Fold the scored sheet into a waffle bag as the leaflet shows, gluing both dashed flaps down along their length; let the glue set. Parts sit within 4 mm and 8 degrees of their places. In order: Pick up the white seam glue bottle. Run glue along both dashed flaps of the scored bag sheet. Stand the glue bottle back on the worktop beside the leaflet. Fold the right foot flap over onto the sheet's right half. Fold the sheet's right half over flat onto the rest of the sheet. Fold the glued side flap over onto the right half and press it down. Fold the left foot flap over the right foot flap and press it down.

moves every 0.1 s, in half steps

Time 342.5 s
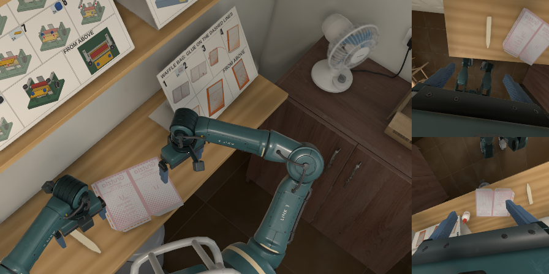C557 R503815428501600500425500434110e575764407 L441820383500600499575500566110e408775316

hold
B501498498
B503493492
B506485485
B509478478
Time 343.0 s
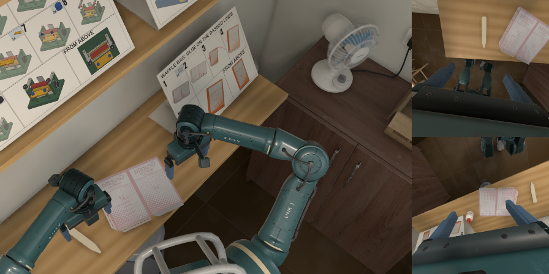C557 R509815433501600500423501436110e578764408 L445820389501600500577500564110e410775322

B512472472
B513469467
B513467465
B513467466
B513469468
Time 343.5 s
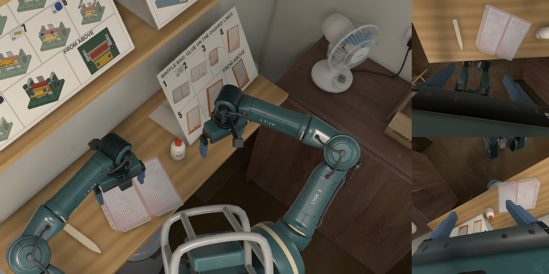C557 R533815449501600499416500446110e598764416 L465820414500600499585500553110e421775350

B512472471
B510477476
B507483482
B504490489
hold
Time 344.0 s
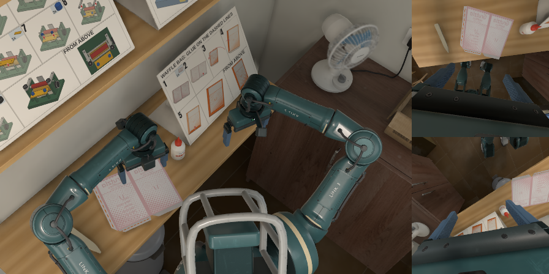C557 R548815457501600499412500452110e613764420 L477820427500600499588500547110e430775369

hold
hold
hold
hold
hold
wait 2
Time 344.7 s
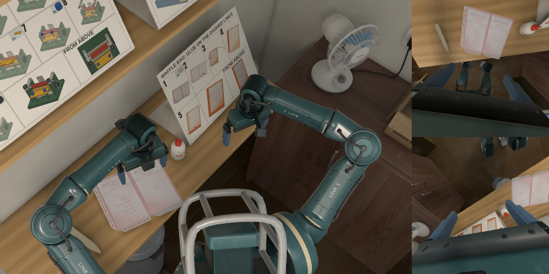C557 R547815457501600499412500452110e612764420 L477820426500600499588500547110e430775369

L500498500
R500498500e497508497 Le504506499
Re496514495 Le506512498
Re496518495 Le507516499
Re495520494 Le509518498
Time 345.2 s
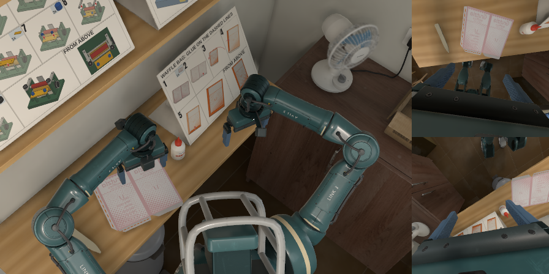C557 R547815457501600499412500452110e612767419 L477820426500600499588500547110e431777368

Re492524493 Le512522498
Re492528493 L500498500e513524497
R500498500e491528492 Le513524497
Re489530493 Le513526497
Re489530493 Le514526499
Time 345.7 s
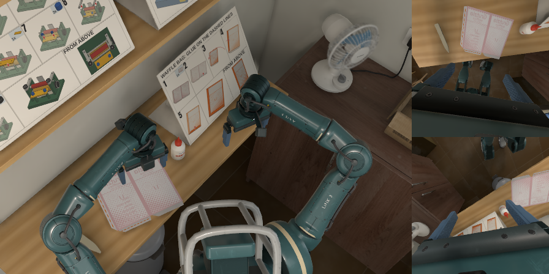C557 R547815457501600499412500452110e610774417 L477819426500600499588500547110e434784368

Re488530494 L502500499e514526499
Re488528494 Le514526499
Re487528493 Le516526500
Re488526494 Le516526500
R500502500e489524496 Le514522499
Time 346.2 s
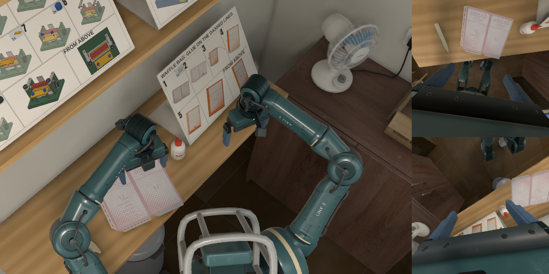C557 R547815457501600499412500452110e606782416 L477819426500600499588500547110e438791368

Re490520498 L500500500e512516498
Re492516496 L500502500e510514500
L500502500e506510501
R500502500 Le503506500
hold
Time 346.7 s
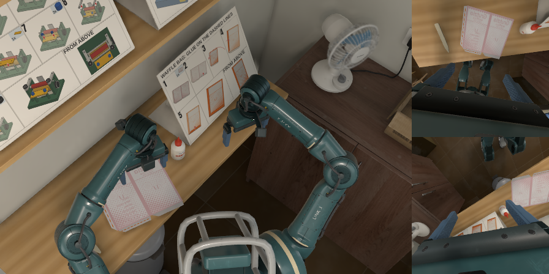C557 R547815457501600499412500452110e604785415 L477820426500600499588500547110e441794368

hold
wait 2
R506500501500502500500
R511498501501506502500
R517498502501510502500
R522498502501514502500
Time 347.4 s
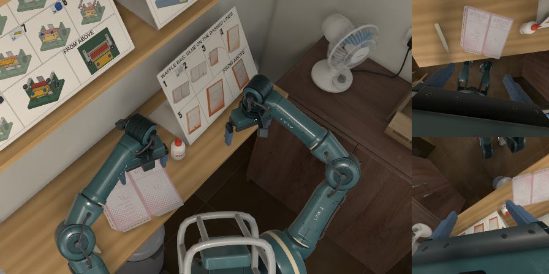C557 R550815457500600500410500456110e606786414 L477820426500600499588500547110e441794368

R531498503503516500500e522500482
R538498503504520502500e525500477
R544496501504524505500e532504477
R550498501502528506500e537508476
R554502500502532506500e538512474
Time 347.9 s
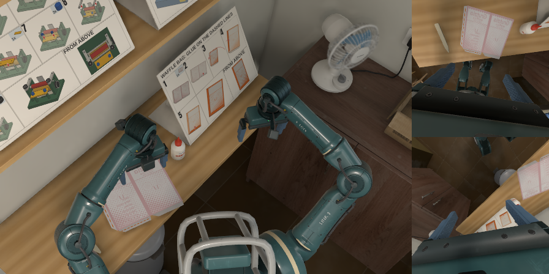C557 R559814457498600503404498472110e614787409 L477820426500600499588500547110e441794368

R558506499501534507500e541516472
R563508498499536508500e546518471
R563512495499536508500e546522471
R563516493498538510500e549528471
R562522491496540511500e550534470
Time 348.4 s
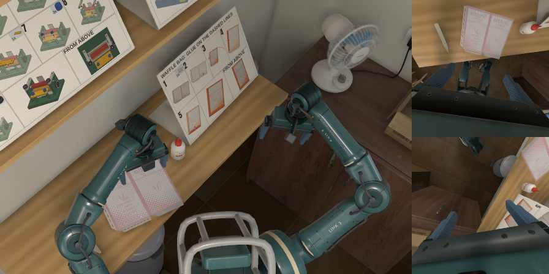C557 R577817456490599505401490509110e627793401 L477820426500600499588500547110e441794368

R559530491496540514500e549538471
R554536490493540516500e548544474
R548542490490538516500
R540546489487536516500
R530550489485534517500
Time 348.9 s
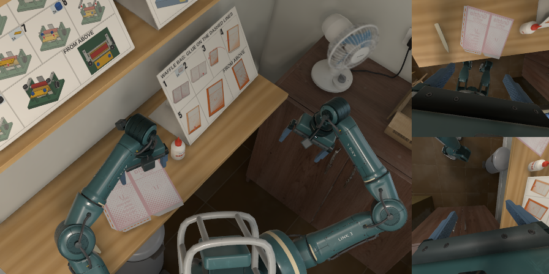C557 R591827453477597503414478546110e640806394 L477820426500600499588500547110e441794368

R521552491485532517500
R509552492484528518500e532564498
R499550493484524518500e528570506
R488550494482522519500e523570512
R479544496482518519500e515564519
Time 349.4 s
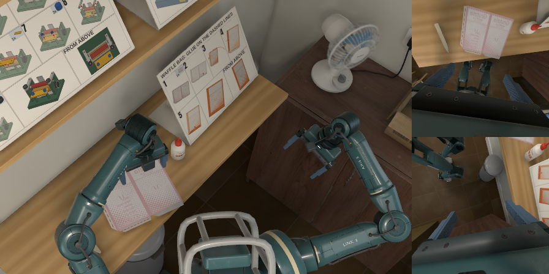C557 R593841451460592497434473570110e648824394 L477820426500600499588500547110e441794368

R470538498484512518500e509560524
R462532500483510517500e504558530
R453528499484508515500e499554534
R448522499484504513500e494546538
R445516495485502510500e488536543
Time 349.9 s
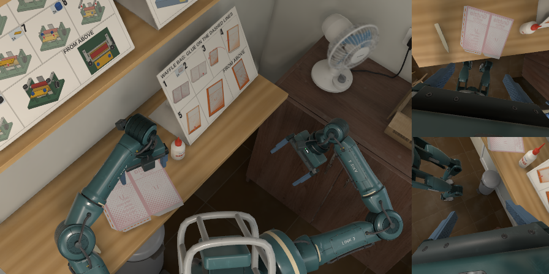C557 R581850451446583488444475579110e649839402 L477820426500600499588500547110e441794368

R441512494485500507500e485528545
R440508492488498504500e482522548
R440504489490498500500e479514545
R443500487490498498500
R445498485492498496500
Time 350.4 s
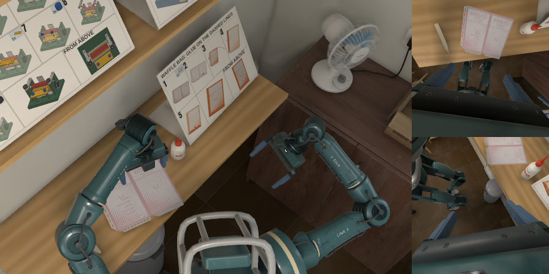C557 R565852448444580478444484581110e643844415 L477820426500600499588500548110e441794368

R448498483493498495500e473498540
R451496480494500492500e478482533 Le499496498
R455494482497500490500e477476529
R455492479497502487500e476468527
R458492480499502486500e474462526 L500500500
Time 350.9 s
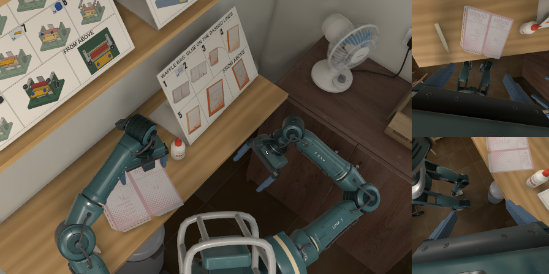C557 R553851444451583474443492582110e637840424 L477820426500600499588500548110e441794368

R468494482500504487500e479468519
R476496486501504489500e481470515
R480496488503504488500e482468512
R484496487503506488500e485468507
R488498489504506489500e488474504
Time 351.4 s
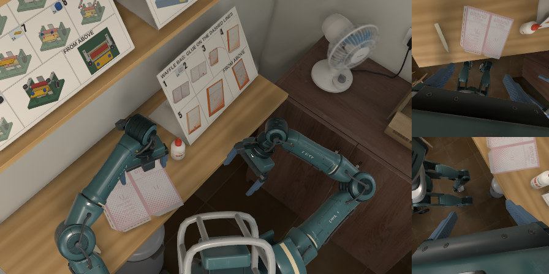C557 R546849440461589477446498584110e632831428 L477820426500600499588500548110e441794368

R490498490502506490500e490474503
R492498493502506490500e490472500
R493498495504506492500e492476499
R496498495502506493500e494484499
R497498497502504493500
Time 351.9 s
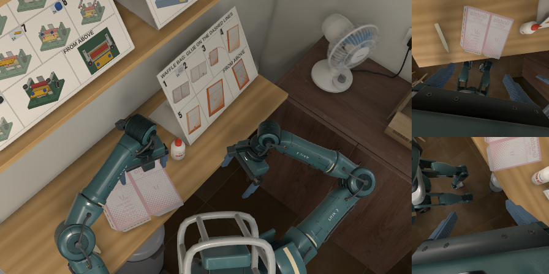C557 R544849438467593482451500587110e629825428 L477820426500600499588500548110e441794368

R497500497503504495500
Re499488496
R500500500502502499500
hold
R500500500
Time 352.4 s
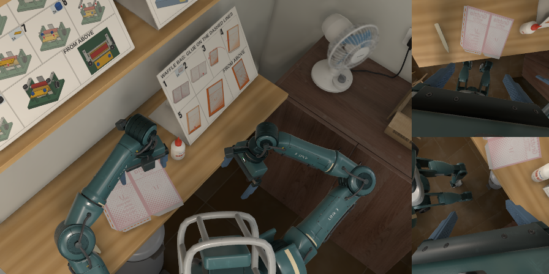C557 R544849438470594484453500588110e629822428 L477820426500600499588500547110e441794368

hold
hold
L499502498497496497500
L499506498497492493460e496500495
L496512498493482485500e493494488
R500500500499500498500 L493516498489472480500e484500487
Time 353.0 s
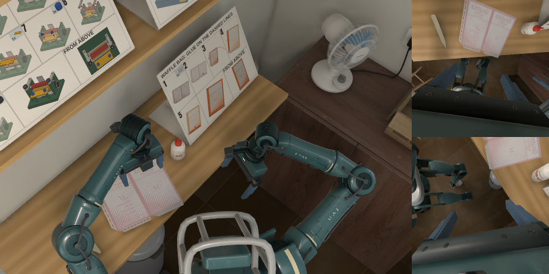C557 R544849438470594484453500588110e629822428 L476821426508600495583496556093e440794366

L489524496485462471500e468518492
L489532496481454464500e453532492
L486534496477448459500e442538485
L488534494476446458500
L488536494476442455500
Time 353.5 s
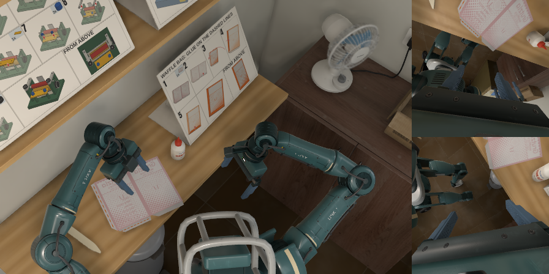C557 R544849438470594484453500588110e628822428 L474829425542590489550488586070e427802363

L489538499476440455500
L495540507481440457500
L504542517486438460500
L512546531492436465500
L522550546497436471500
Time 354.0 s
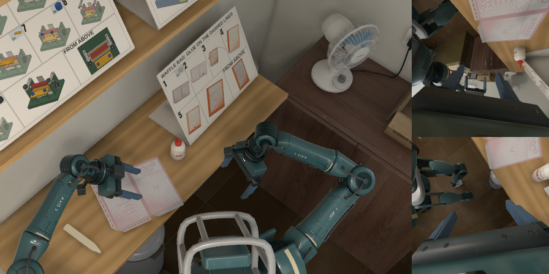C557 R544849438470594484453500588110e628822428 L474842429575565516483495598070e410815351

L534554562502436478500
L542556574507436484500
L547556580511434488500e523466515
L551554582512434490500e555426533
L551550577511438488500e597392553
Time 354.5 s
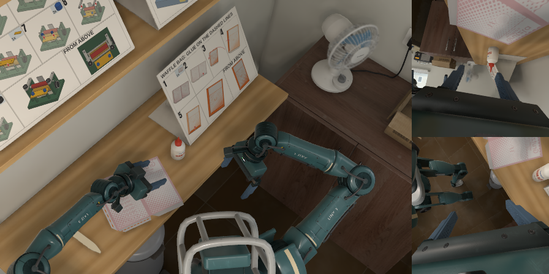C557 R544849438471594484453500588110e628822428 L487857449559552562430497571070e413810352

L546548570510442490500e643380570
L538548570509442492500e676398579
L535546569511442494500e692436582
L528540560510450497500e669472570
L524530545509460498500e621500552
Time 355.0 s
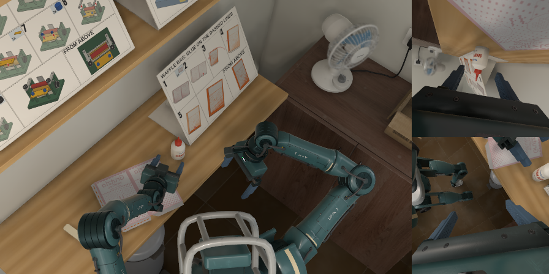C557 R544849438470594484453501588110e628822428 L496869465528543586405500532070e455790372

L518522532506474498500e574512535
R499500498 L515516519503484500500e543512522
L508506509501492502500
hold
L501500502
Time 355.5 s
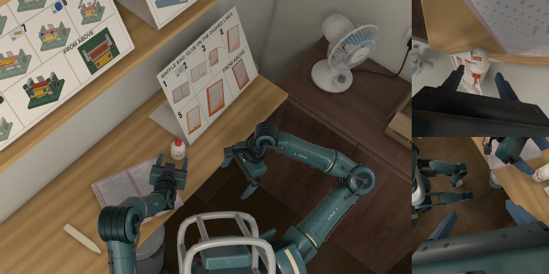C557 R543849437470594484453500588110e628822428 L499872470516541590402500517070e466792377

hold
hold
L503504503
L505510509e493514511
L508518519e486526521
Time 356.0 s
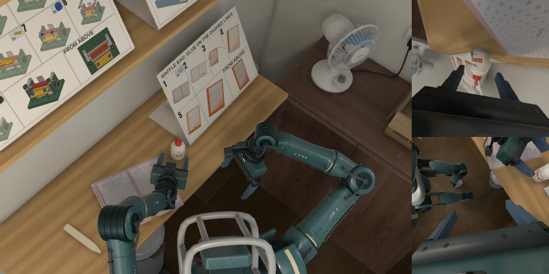C557 R544849437470594484453500588110e628822428 L499874471516541590402500518070e465794378

L509524531e485536530
L510524541e486544534
L509524547e488548533
L505522545e490546529
L506518539500500500460e490542523
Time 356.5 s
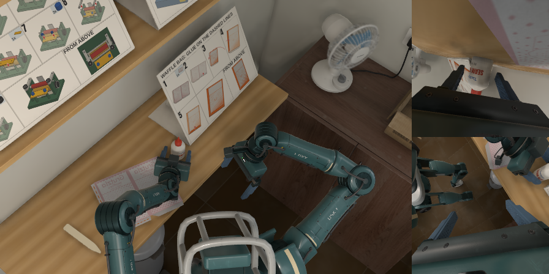C557 R544849437470594484453500588110e628822428 L502880483516541590402500517070e462805386

L504512527500500500460e490530516
L503506513500500500460e492518509
L501500504502500499460
L498500501502500499460
L498500501500500500490
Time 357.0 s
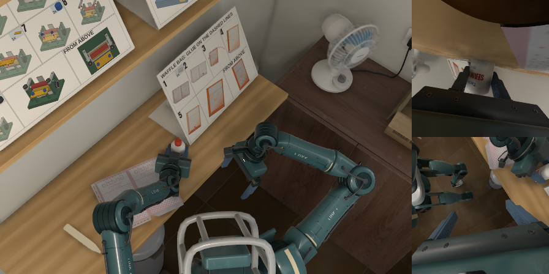C557 R544849437470594484453500588110e628822428 L502881485516540590402500518046e460810389

L500498500500500500490e493504501
L500488500500500500490e485500497
L499472498e481494492
L496452495500498497500e476482483
R496500501 L491438489499496493500e474470474
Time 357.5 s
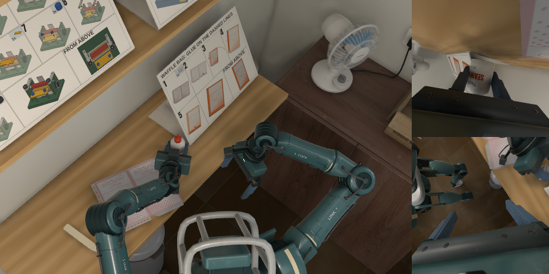C557 R543849437470594484453500588110e628822428 L502874485516540590401502516046e456809387

R480504501500500497500 L474440474498488478500
R461510503503500495500 L453452458498478463500
R434514504507500489500 L431468440498470450500
R411518507509500482500 L418482427498464440500
R394522508511500481500e381430534 L412490419496462434500
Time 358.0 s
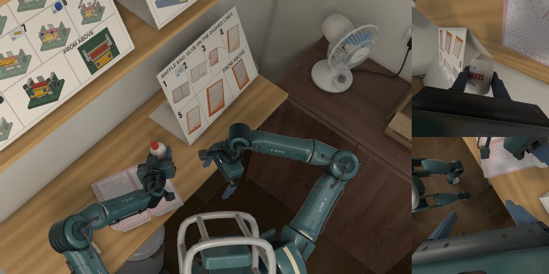C557 R527852439481597488452501588110e615812434 L485864470508538592410543491046e436806375

R387526509511500481500e366436525 L412490419496462434500
R389526509511500481500e360450517 L412490419496460434500
R392526510512500483500 L412492419496460434500
R399534515510500484500 L415492422497462436500
R407544521509502485500 L420492426497464438500e441534404
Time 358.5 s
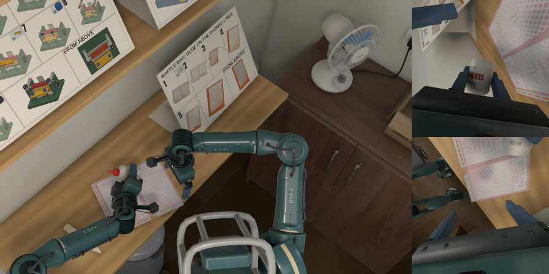C557 R498861442498600497453501588110e578801439 L462861448498539592459583463046e411816352

R420558531508502488500 L421492427498464440500e451532401
R436568539508500491500 L428490432496466444500e461532403
R450568540505500493500 L443494448496474457500e476524422
R462562536503500495500 L464496468497482471500
R474546528503500497500 L482500484499490486500
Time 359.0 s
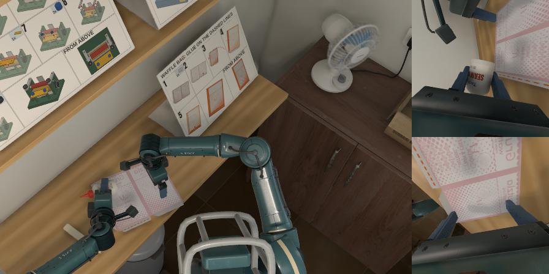C557 R483878451506600502453501588110e554809441 L447859435492544589503590456046e402822330

R485528517
R493512511503500500500
R498504504
hold
hold
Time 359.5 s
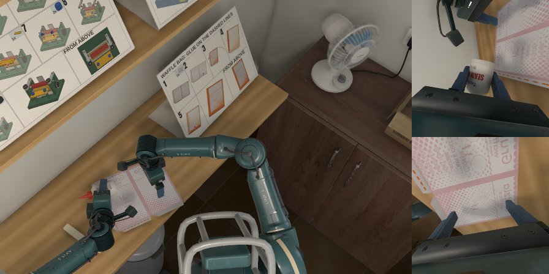C557 R482880453506600503453500588110e551811441 L446859434492544589504590456046e402823329

R501508502
R500516500498498501500
R500526500
R500530500497498500500
R500528500
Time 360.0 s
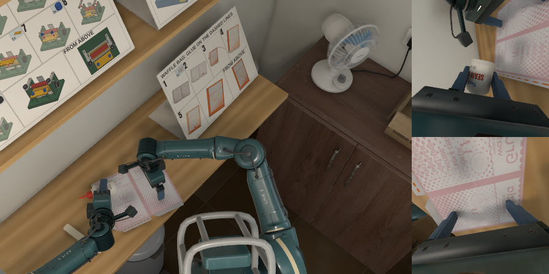C557 R482886453506600502452502588110e551814442 L447859434492544589504590456046e402823329

R500520500498500501500 L500498500502500499500
R500516500 L503498500502498496500
R500518500497500503500 L508500504502494490500
R500518500493500508500 L516498507504486479500
R500516500491500515500 L522496508506480469500
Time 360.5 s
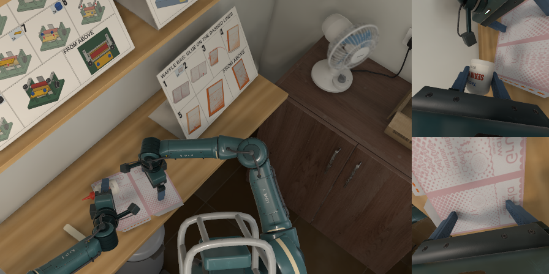C557 R482886453500600499452501588110e553815443 L449858435490543590517590459046e402823332

R500516500489500519500e535510515 L528496509507474461500
R500514500488500520500 L530496509509470454500
R500514500486500521500 L530496509511468450500
R500514500486500521500 L526498507511466447500e513506551
R500516500490500516500 L524500504511466447500
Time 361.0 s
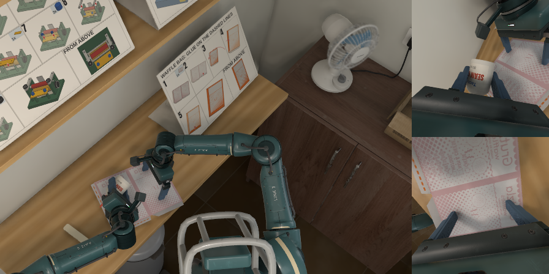C557 R482886453481597488452501588110e564818447 L457857437482540590565574480046e404825345

R500516500493500511500 L521502501511464447500
L516508497510464448500
L512510496510466448500
L511514494511468450500e508520529
L511516491512468452500e511520530
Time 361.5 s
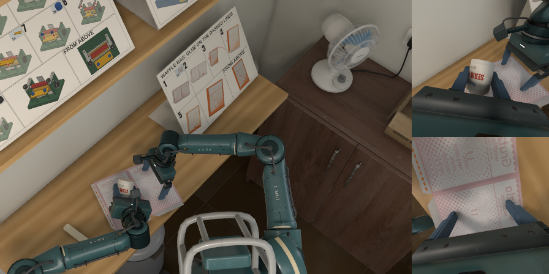C557 R482886453477596487452501588110e567819448 L461859435473543586593535512046e407830356

L512520490511468453500e508526529
L512524490509470454500e511530530
L518528493507476464500
L521526501506482475500
L526526510503490485500
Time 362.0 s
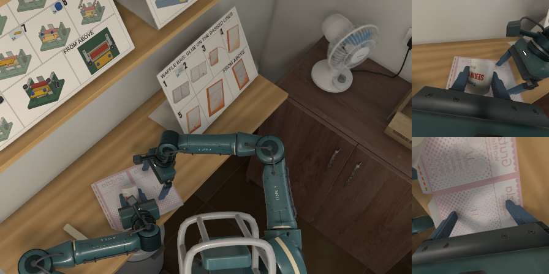C557 R482886453477596487452501588110e567819448 L466866433468546583594501535046e411838365

L530526515
L527522514
L521518514
L516514510
L509510508
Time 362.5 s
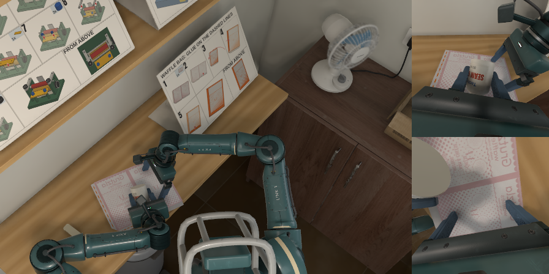C557 R482886453477596487452501588110e567819448 L473871436469547583594500535046e416841372

L504506505
hold
hold
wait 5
L496504508
L496508514
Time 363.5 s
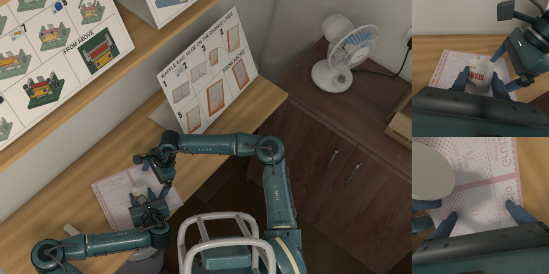C557 R482886453477596487452501588110e567819448 L472872437469547583594500535046e417842373

L498512517e503500503
L501514514e504498505
L501514507
L501514502
L502512499
